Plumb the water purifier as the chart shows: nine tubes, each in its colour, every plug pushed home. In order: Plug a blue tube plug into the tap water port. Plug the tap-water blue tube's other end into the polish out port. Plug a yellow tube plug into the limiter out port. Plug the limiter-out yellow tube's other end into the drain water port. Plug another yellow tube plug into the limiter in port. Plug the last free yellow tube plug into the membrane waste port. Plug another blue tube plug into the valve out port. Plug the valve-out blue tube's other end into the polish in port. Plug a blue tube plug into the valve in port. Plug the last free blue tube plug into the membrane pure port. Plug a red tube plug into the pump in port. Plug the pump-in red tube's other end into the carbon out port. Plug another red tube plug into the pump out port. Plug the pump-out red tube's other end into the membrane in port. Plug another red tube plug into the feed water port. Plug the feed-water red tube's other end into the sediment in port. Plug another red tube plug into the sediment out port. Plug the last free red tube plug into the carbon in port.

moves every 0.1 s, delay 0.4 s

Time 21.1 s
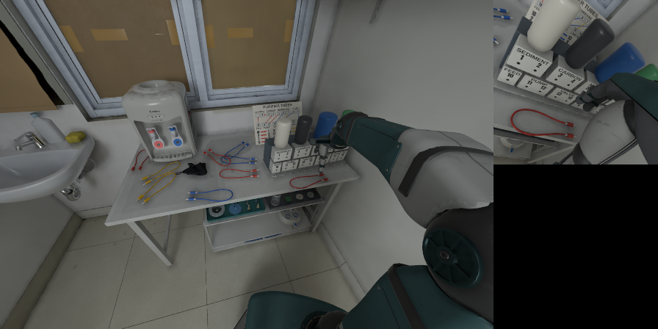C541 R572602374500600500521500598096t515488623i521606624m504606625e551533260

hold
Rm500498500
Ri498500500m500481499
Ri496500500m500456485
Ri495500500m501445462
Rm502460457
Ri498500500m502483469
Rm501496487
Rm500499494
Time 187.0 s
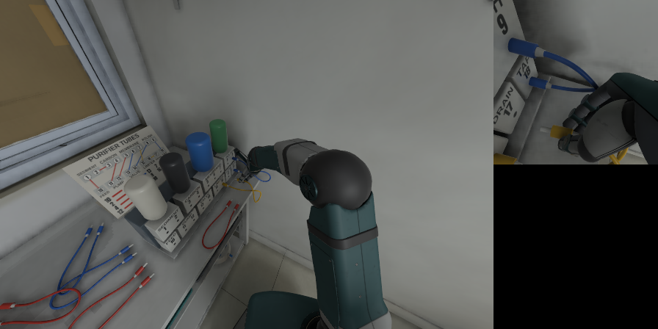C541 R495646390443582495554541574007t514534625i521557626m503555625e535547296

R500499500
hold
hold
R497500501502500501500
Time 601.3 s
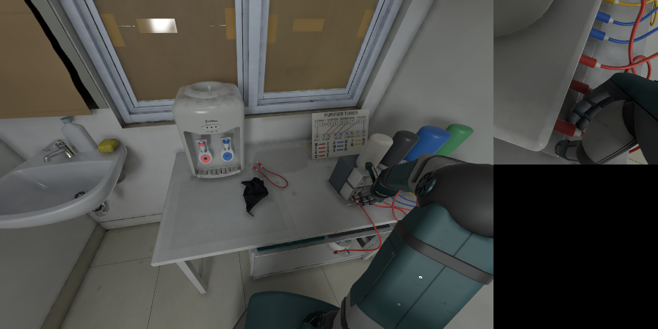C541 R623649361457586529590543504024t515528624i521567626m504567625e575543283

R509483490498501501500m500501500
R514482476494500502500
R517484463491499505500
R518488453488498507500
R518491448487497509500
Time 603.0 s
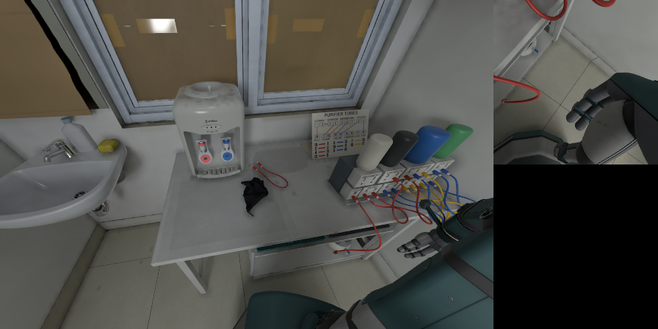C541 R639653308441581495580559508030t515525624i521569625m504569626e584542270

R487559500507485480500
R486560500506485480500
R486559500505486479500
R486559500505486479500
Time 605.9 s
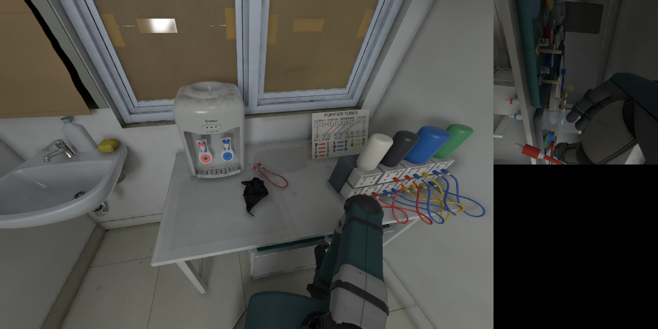C541 R602713329576557532482471594030t515525624i521569625m504569626e592611323

R518506504499504501500
R513504503500503501500
R507501501
hold
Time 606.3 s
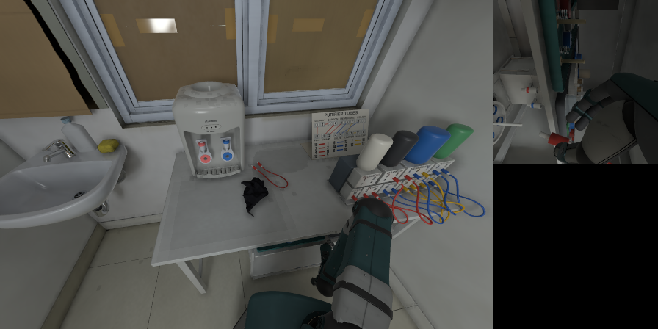C541 R613722333574563523492474596030t515525624i521569625m504569626e598611320

R500500500
hold
hold
R501500500
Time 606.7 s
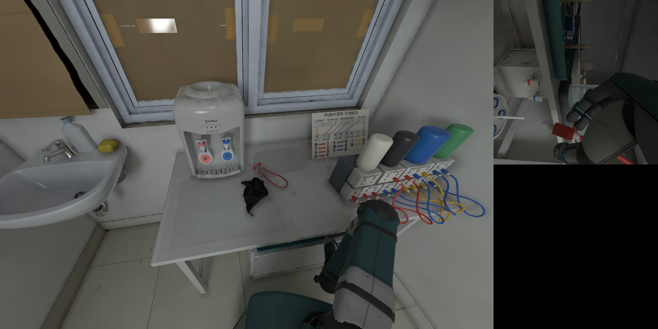C541 R617724334574564521495475597030t515525624i521569625m504569626e600611318

R502501501t500505500i500495500m500494500
hold
Ri500494500m500494500
Rt500504500i500494500m500494500
Ri500494500m500494500
Rt500504500i500494500m500494500
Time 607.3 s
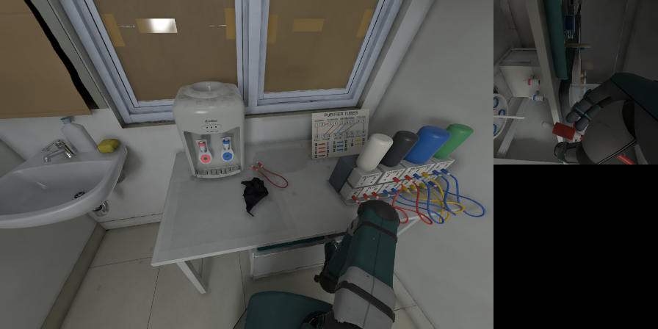C541 R618724334574564520495475597025t515527624i521567626m504566626e600611318

Rt500504500i500494500m500494500
Rt500499500i500499499m500494499
Rt500501500i500498499m500496499
Rt500506498i500495498m500499499
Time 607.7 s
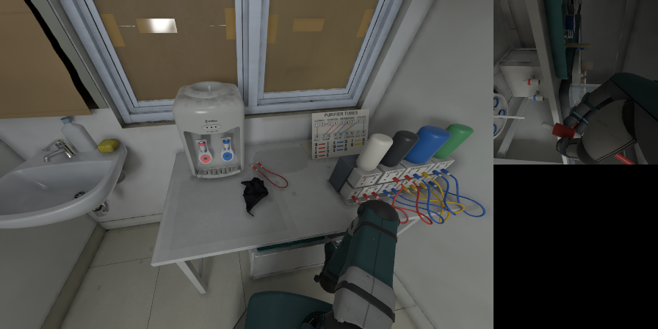C541 R618724334574564520495475597013t515531624i521560626m504559626e600611318

Rt500510497i500494498
Rt500508498i500495499
Ri499495499
Rm501498499
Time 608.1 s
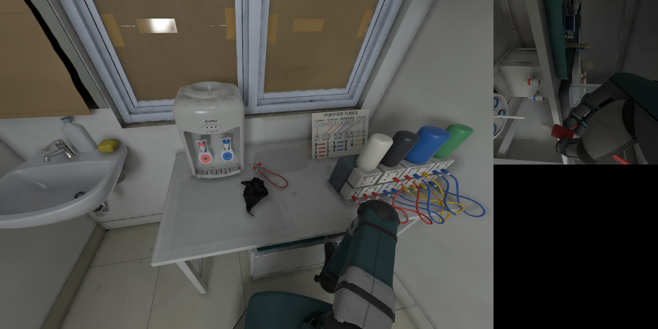C541 R618724334574564520495475597011t515530625i521558625m504554626e600611318

hold
Rt501507498
Ri500494498
hold
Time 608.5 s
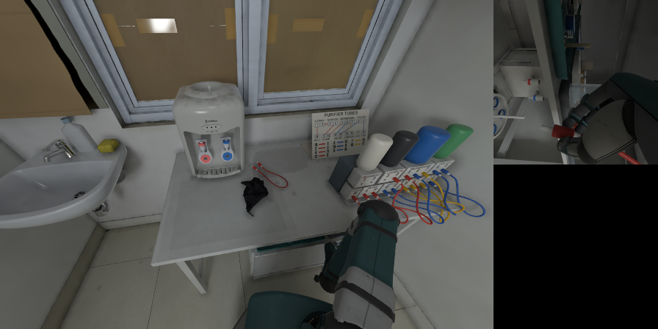C541 R618724334574564520495475597009t515532624i522557626m504555626e600611318

hold
R499493495494501506500t502511497i499492497m500496498
R498485489488503513500t502514496i499490496m500495498
R497477482482505520500t502516495i499489496
R497473478479508524500t502517495i499489496
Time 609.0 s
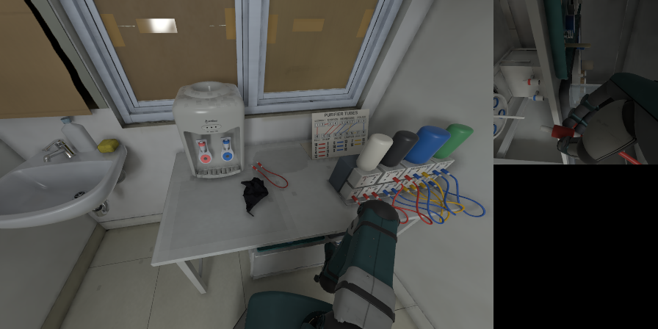C541 R618724334574564520495475597009t515532624i522557626m504555626e600611318

R499466476479511526500m500496498
R501461478482514525500
R505455481488517522500
R510451484494520517500
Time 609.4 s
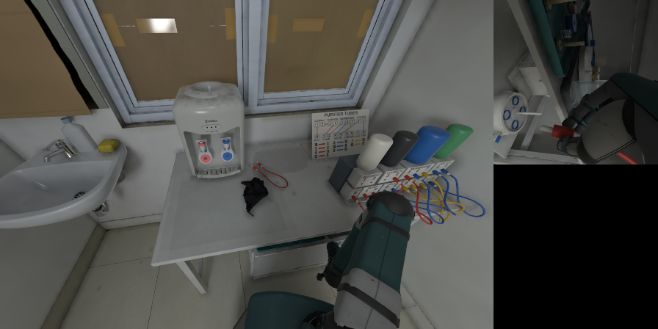C542 R617719330563578507502490599008t515533624i522556626m504554625e600593314

R512448488498520513500
R512446491501519509500
R510445494502517507500
R506445496501514507500
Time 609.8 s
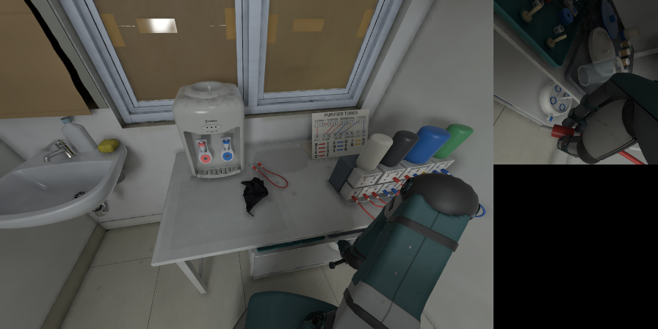C541 R616704320530593477520517596007t515534624i522557626m504555625e592561297

R502445498500511506500
R500445499500508506500
R498444501499507505500
R497444502499506505500
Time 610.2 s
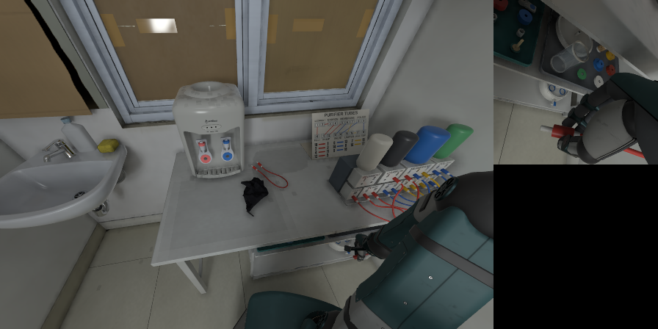C541 R619681316509596472543521588007t515534624i522557626m504555625e580543279

R497445503499506505500
R497446505499508506500t503515495i498487495
R497446509501514507500
R497449513504521508500
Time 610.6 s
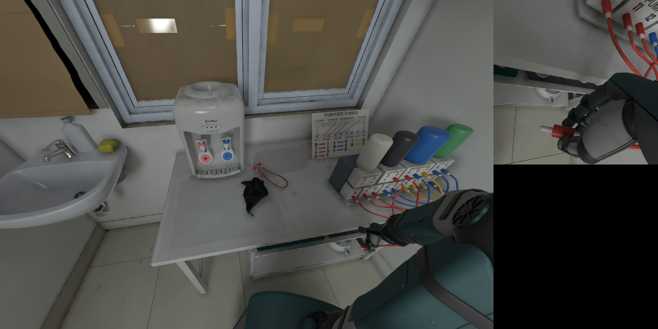C541 R618658315497596472552525582007t515534624i522557626m504555625e564535264

R498461517507528508500
R500475519509533509500
R503485521510534508500
R505491522511534507500
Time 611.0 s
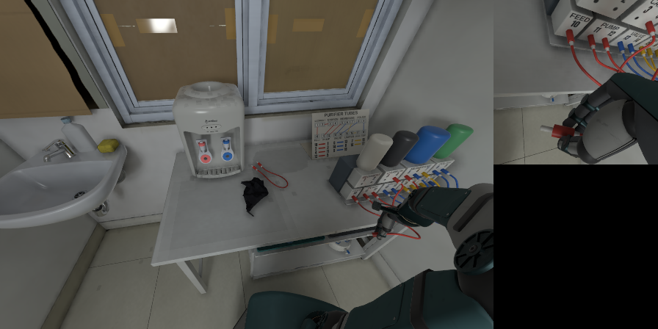C541 R616634318485595474560530574007t515534624i521557626m504555625e553532254

R509496523513534507500
R515500525514533506500
R521505528514528504500
R524509530513523503500
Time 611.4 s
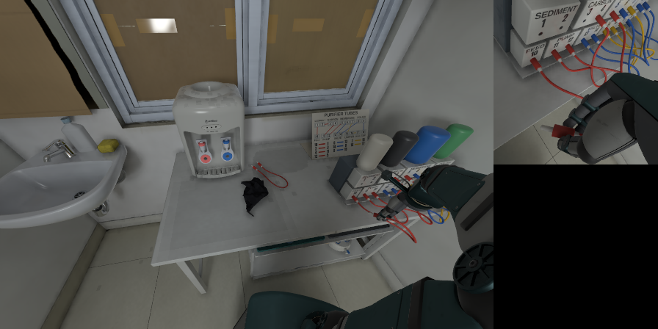C541 R615622326467594497584531544008t515534624i520557626m504555625e552532253

R518513528509513501500t502516495i500487495m501494497
R510515525505504500500
R504513519
R502509514501499500500
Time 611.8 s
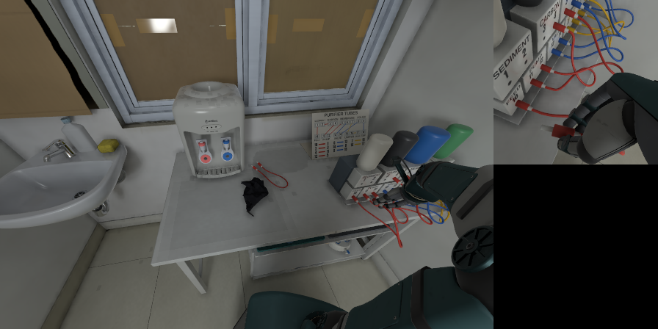C541 R621621339465588532594534508008t515534624i520557626m504555625e556533257

R501504507500499500500
hold
R500500500
hold
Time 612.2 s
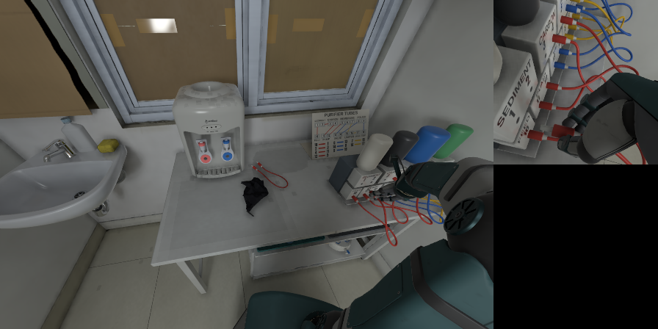C541 R626626349468584543594535500007t515534624i522557626m505555625e563535265

hold
R500500503501500499500
R499501505
R498501506501500500500
R498500507501500500500
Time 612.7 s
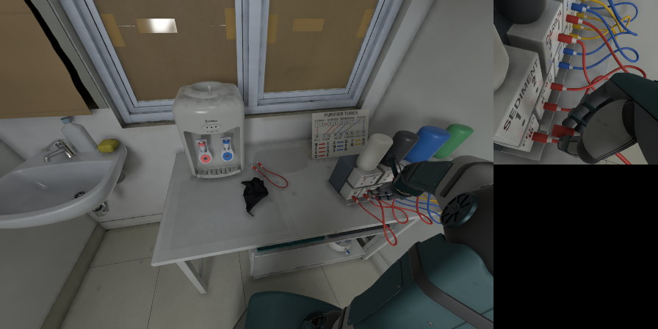C541 R626628352468584543593535501007t515534624i522557626m505555625e564535267

R498501507502500500500
R499501507
R499501506501500500500
R499500504
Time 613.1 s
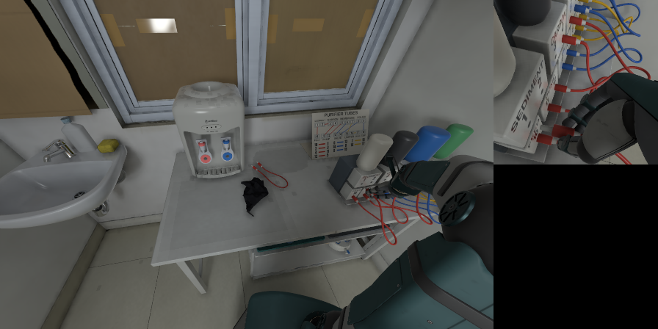C541 R626628354468584544594535501007t515534624i522557626m505555625e564535267

R499500504
R499500504500499500500
R500500503
hold
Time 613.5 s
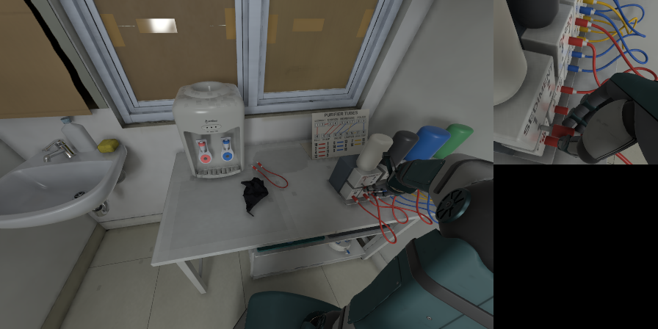C541 R625629357468583546594535502007t515534624i522557626m505555625e564536269

hold
hold
hold
R499500501t502523491i498483493m500492496
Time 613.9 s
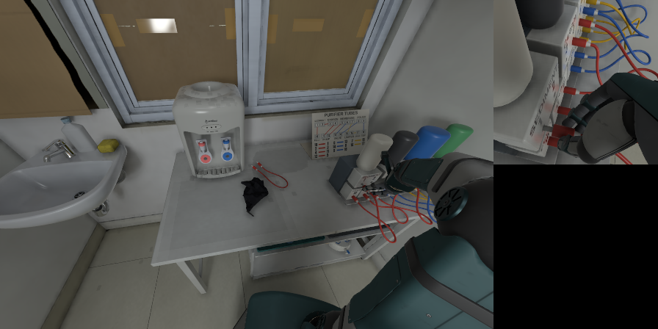C541 R625629358468583545594535503007t515534624i522557626m505555625e565536270

R497499502t503525490i498481492m500491496
R497499505500499500500t503526490
R497499508500498500500
R497500510i498480492
R497500509i498479491m501490495
R497500509500499500500
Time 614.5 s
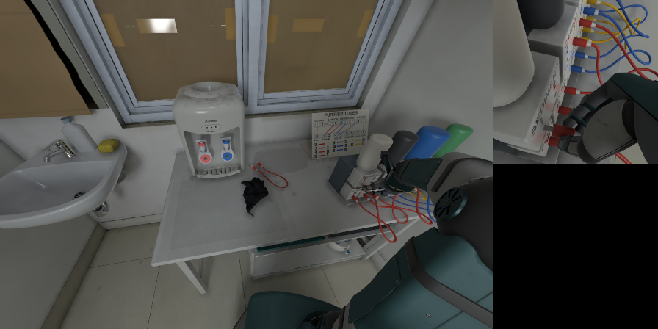C541 R625628359468583546594535503007t515534624i521557626m504554625e565536270

R498500509500498499500
R498501508
hold
hold
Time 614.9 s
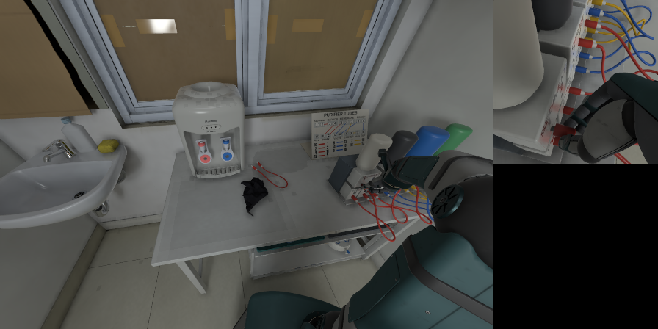C541 R624628361467583545594535504007t514535624i518558626m504555626e565536271

R499501501501501500500
R500501498
R500501498500501500500
R500501498
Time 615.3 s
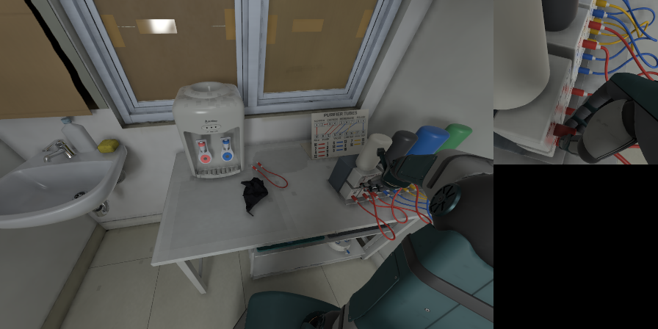C541 R624628362467583544594535505007t514535624i518558626m504555626e565537272

R500501499
hold
R500501499t502520493i502483494m500493497
Rt500507498i501494498m500498499
